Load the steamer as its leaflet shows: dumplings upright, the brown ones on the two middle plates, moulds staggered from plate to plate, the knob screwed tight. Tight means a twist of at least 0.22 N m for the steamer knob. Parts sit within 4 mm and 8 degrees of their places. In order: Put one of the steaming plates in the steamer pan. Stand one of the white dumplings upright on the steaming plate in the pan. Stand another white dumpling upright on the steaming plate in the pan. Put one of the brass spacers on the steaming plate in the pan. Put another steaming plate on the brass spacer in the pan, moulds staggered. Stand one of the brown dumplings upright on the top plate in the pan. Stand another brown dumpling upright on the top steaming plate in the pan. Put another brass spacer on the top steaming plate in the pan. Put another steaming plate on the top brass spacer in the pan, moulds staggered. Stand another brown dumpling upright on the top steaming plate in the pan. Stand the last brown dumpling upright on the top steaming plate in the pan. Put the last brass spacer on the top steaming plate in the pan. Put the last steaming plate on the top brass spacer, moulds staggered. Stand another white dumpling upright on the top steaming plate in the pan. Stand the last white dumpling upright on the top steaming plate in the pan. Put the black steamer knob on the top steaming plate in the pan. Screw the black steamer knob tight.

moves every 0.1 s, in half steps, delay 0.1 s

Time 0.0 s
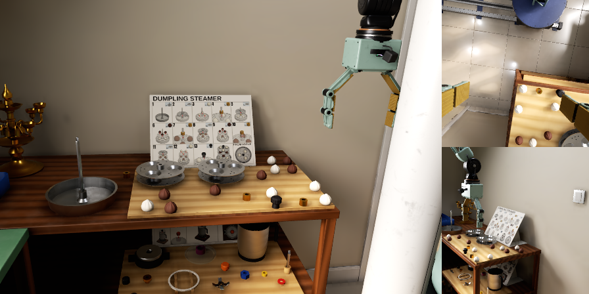C519 R596565497500600500401500484176e593392419

hold
R482502501500498500500
R455506504500496500500
R426510507500496500500
R405512510500496500500
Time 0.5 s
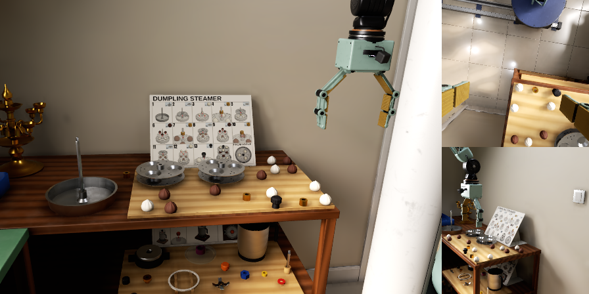C519 R590566498500600500402500482176e591392420

R394512512500494500500
R392512512500494502500
R395514510499494504500
R395514510501494504500
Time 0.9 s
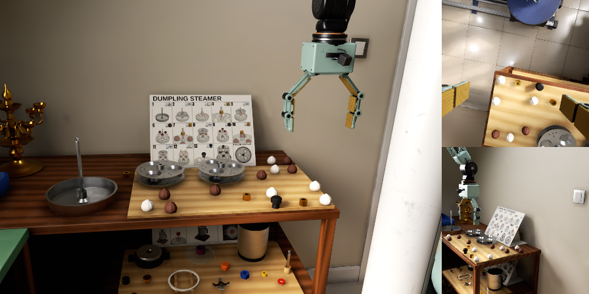C519 R567569500502600499402502478176e578395423

R392514512501496504500
R392514512501496504500
R394514512501494504500
R395512510501494504500
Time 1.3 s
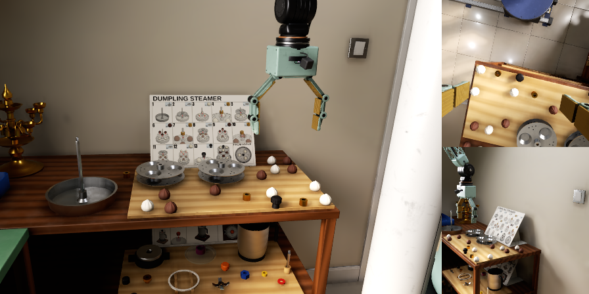C519 R541572503502600500403502474176e562399428

R392512512501494504500
R392514512
R395514510499496506500
R394514512501494506500
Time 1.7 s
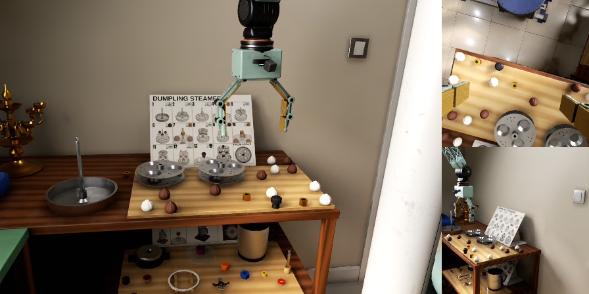C519 R520575504502600500404502471176e552403430

R394514514501494504500
R394514512501494504500
R405512512501494504500
R419510508501494504500
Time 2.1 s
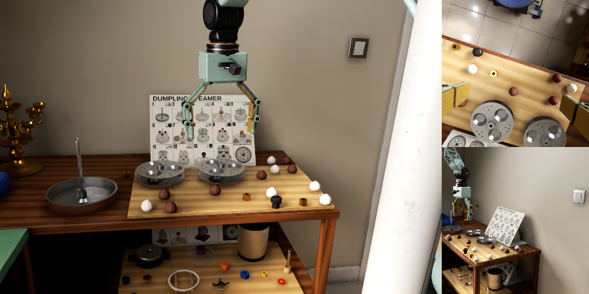C519 R494578507502600500406502467176e536412434

R440508506
R461506505501498504500
R481502503
R494500501
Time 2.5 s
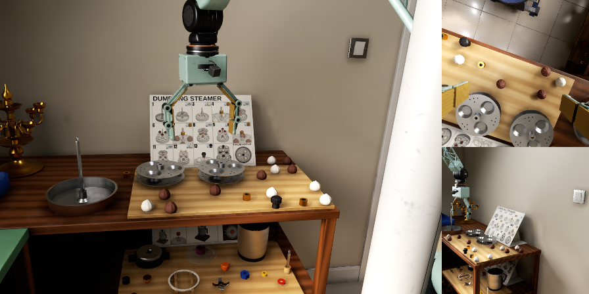C519 R485579508501600500406501465176e530415434

hold
hold
hold
B500504500
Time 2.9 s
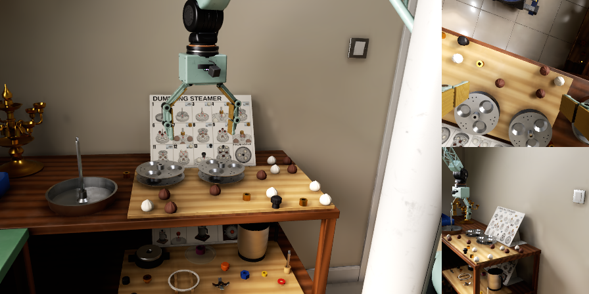C519 R485579508500600500406500465176e531415434

B500512500
B500518500
B500515500
hold
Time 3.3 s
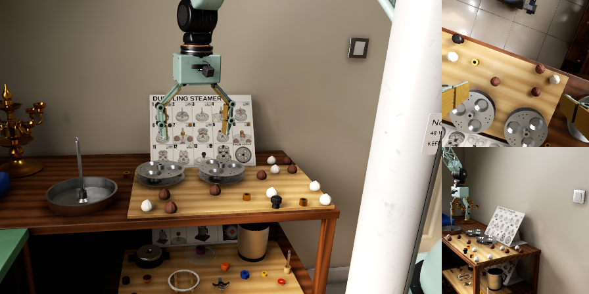C519 R479579507500600500406500465176e525415433

hold
hold
hold
hold
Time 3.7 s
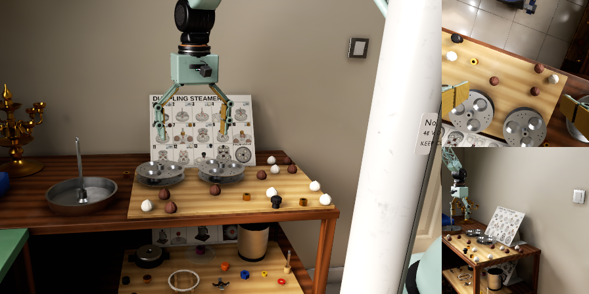C519 R479579507500600500406500465176e525415433

R472506499500486500500
R441514498500472500500
R415520497500466498500
R405520500500466500500
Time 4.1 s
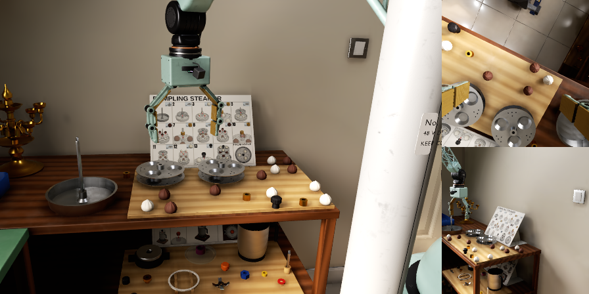C519 R470581507500600500412500452176e521417434

R397522498500466502500
R397526498502466502500
R397524496502468502500
R397524496502468502500
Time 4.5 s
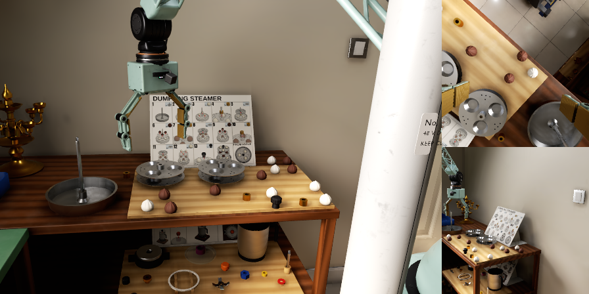C519 R445587506502600499430501429176e503429435

R397524498501466504500
R397522498501466504500
R399522499501468504500
R401524497501468504500
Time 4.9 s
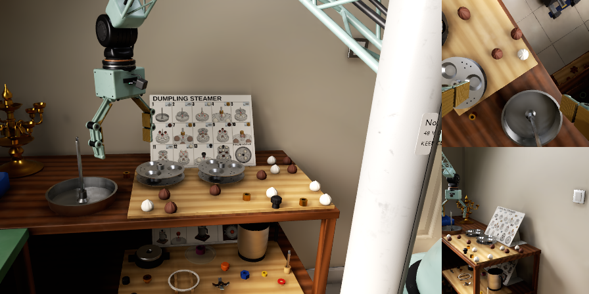C519 R422591506502600499451500413176e490442436

R415520497501468504500
R431516498501468504500
R451512500503478505500
R469508501501488504500
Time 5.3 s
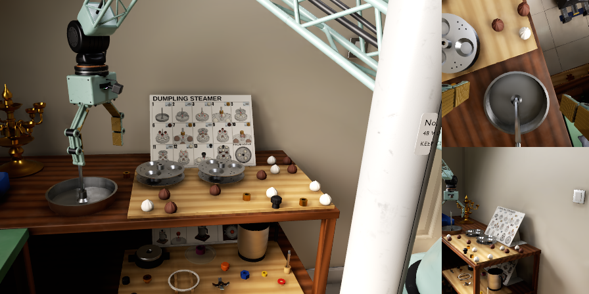C519 R408595505502600499470500404176e482450436

R486502502
hold
hold
hold
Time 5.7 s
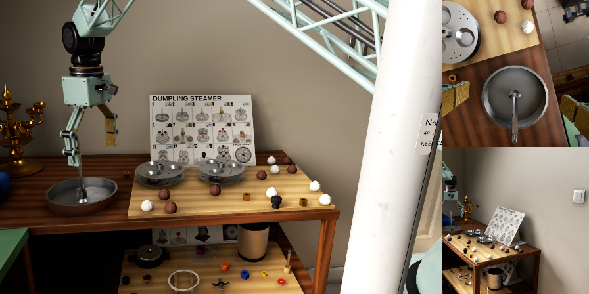C519 R405595505501600500474500404176e480453436

R519504520502502502460
R540506539502504500460
R559508559500504500460
R567510569500504502460
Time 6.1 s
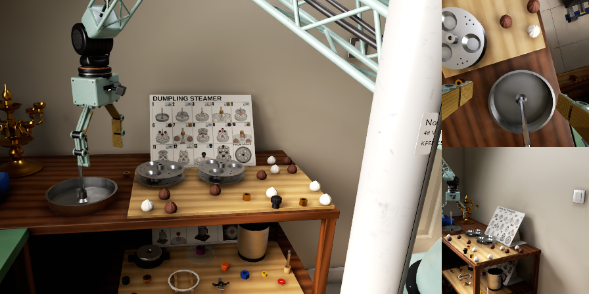C519 R413597513501600501472501404152e484453440

R572510574500504502460
R572510574500506500460
R570512573500506498460
R571512571500504498460
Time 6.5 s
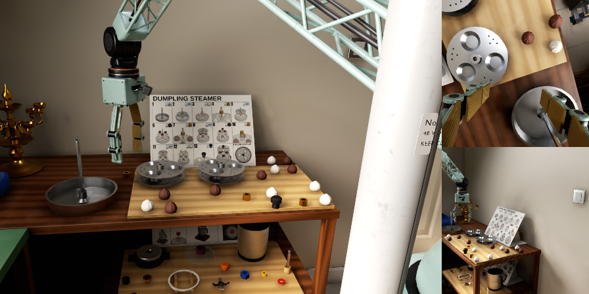C519 R428599529500600500468499405094e493455450

R569516571502504500460
R567518569502504500466
R557520559502504498500
R545524544502504498500
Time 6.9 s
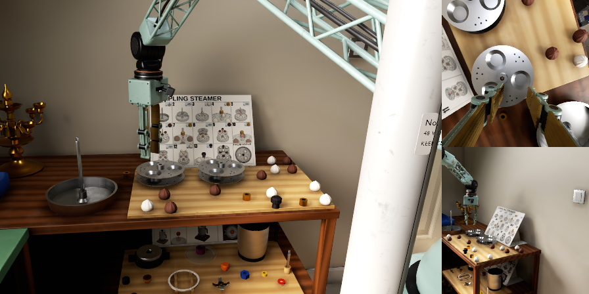C519 R441602543499600499466499406046e500459458

R528522527
R514518515502502498500
R505510505
hold
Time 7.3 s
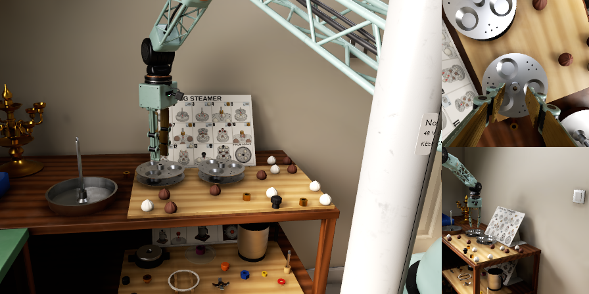C519 R447607548500600499464499407046e503464463

hold
hold
R498518500
R498534500
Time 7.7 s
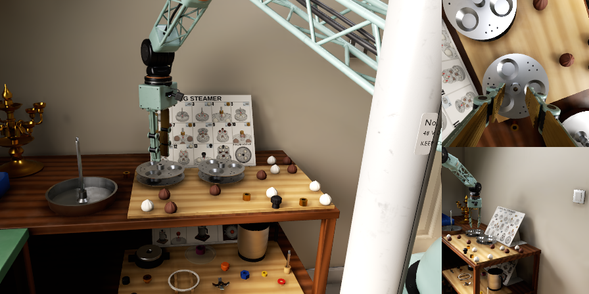C519 R447607548500600500464500407046e503463463

R498540500
R500530500
R500518500
R500512500
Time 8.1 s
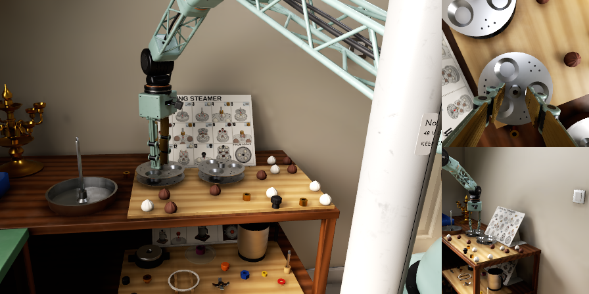C519 R447615548500600500464500407046e502468464

hold
R500502500
hold
hold
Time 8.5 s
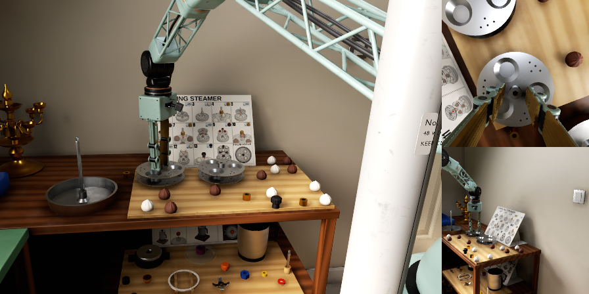C519 R447616548500600500464500407046e501468464

R500498500500500500469
hold
hold
hold
hold
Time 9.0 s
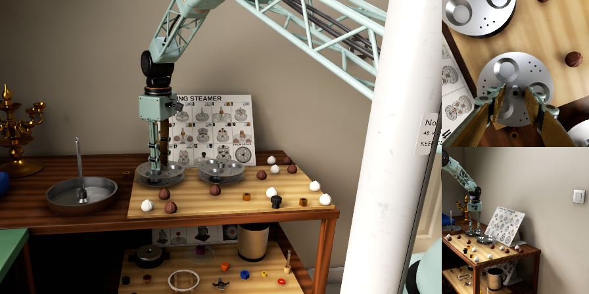C519 R447615548500600500464500407030e501468464

hold
hold
R500490500
R500478500
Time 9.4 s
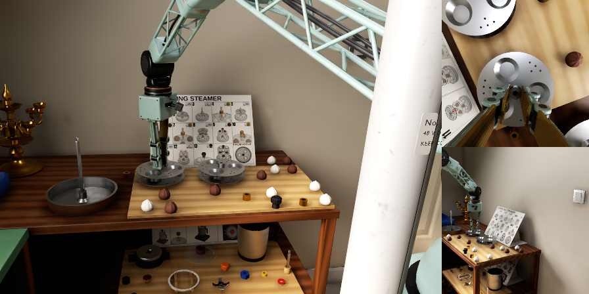C519 R447615548500600500464500407024e502468464

R500466500
R500462500
R500468500
R500478500
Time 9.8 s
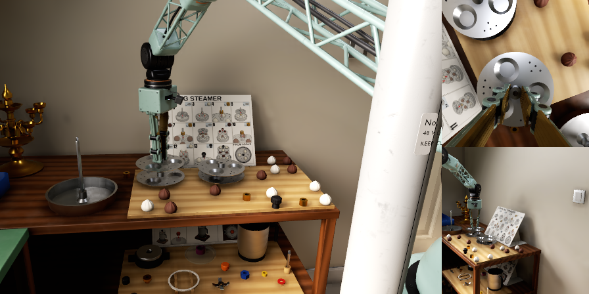C519 R447608548500600500464500407024e502464463

hold
hold
hold
R495470495
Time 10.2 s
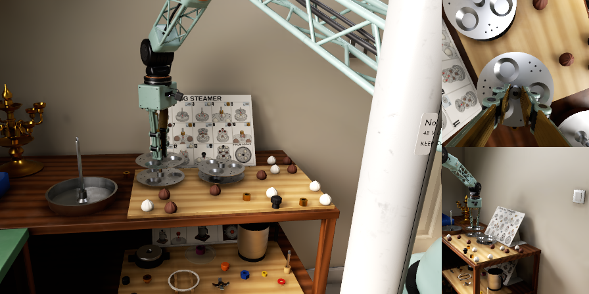C519 R447607548500600500464500407024e503463462

R484438489
R466418474500498500500
R450420463
R437426452
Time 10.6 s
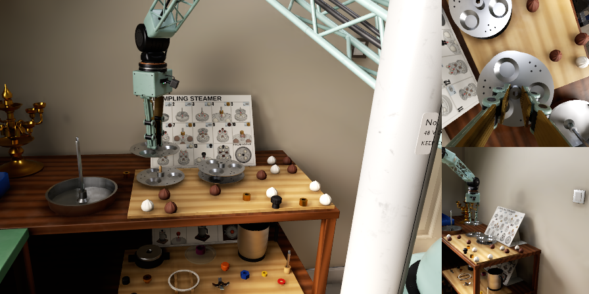C519 R440591543499600501464500407024e501454456

R430430447
R426438446498498500500
R424440446
R424444444
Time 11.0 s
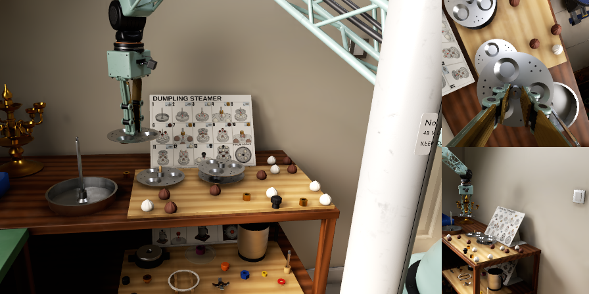C519 R424577531500600501465501406024e494449446

R423446442
R423444444500498502500
R423446444
R421458442
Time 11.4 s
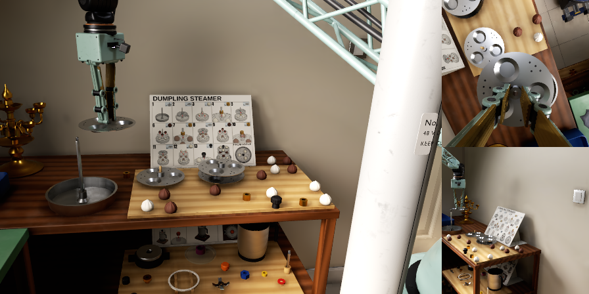C519 R407565518500600501466501406024e487446437

R421476443498498500500
R437510454
R457536468
R478542484
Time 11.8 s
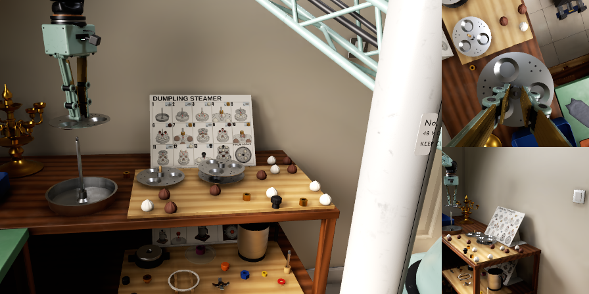C519 R393565508501600501467501406024e478451432

R493532495
R500514500
hold
hold
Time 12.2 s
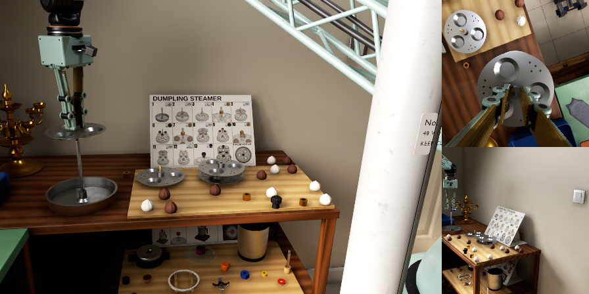C519 R392569507500600500467500406024e477453433

hold
R500510500
R500522500
R500528500
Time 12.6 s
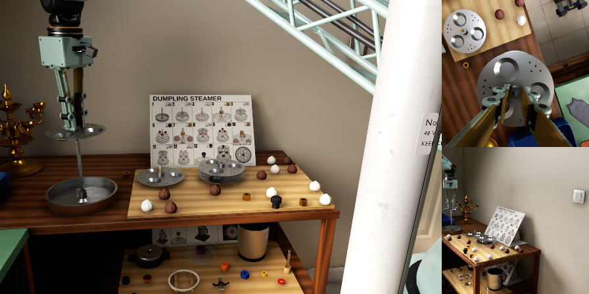C519 R392572507500600500467500406024e477453433

R500526500
R500522500
R500520500
R500512500
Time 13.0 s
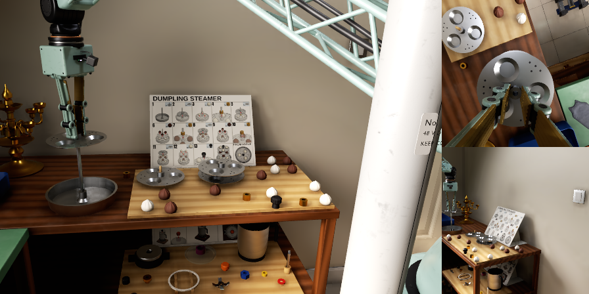C519 R392577507500600500467500406024e476455434

hold
hold
R500522500
R500548500
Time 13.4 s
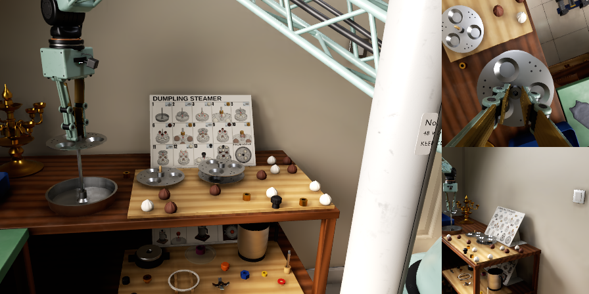C519 R392579507500600500467500406024e476456434

R498568502
R500572500
R500576500
R500578502
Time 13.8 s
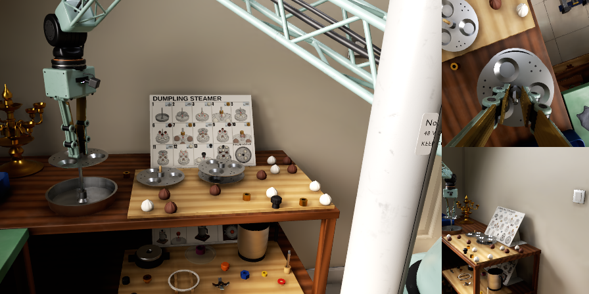C519 R392596507500600500467500406024e473463436

R500574500
R498572500
R498560502
R500550502
